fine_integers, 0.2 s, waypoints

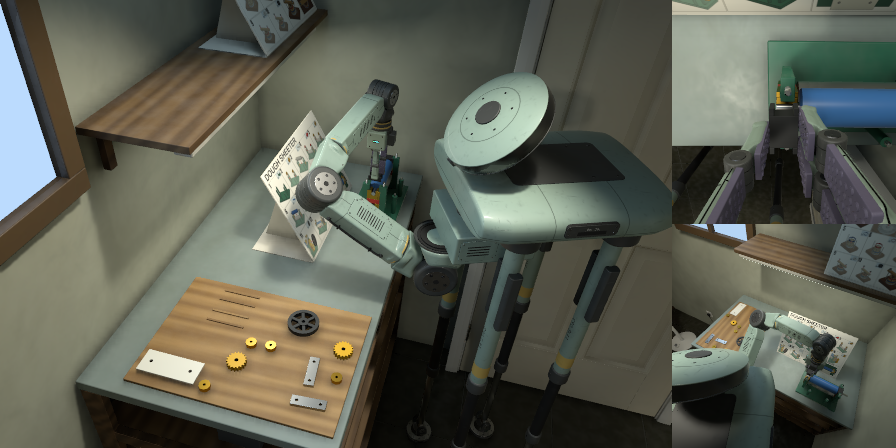R 311 -370 188, 0 1 -100, -42 -91 -1, 22. Base. Camera 653 1026 1082, -13 -78 -61, -99 14 3
31064,-37014,18835,-30632,6707,26,2204,0,0,0

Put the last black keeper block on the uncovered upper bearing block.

31000,-37228,18835,-30627,6940,-5,1224,-20,5,1
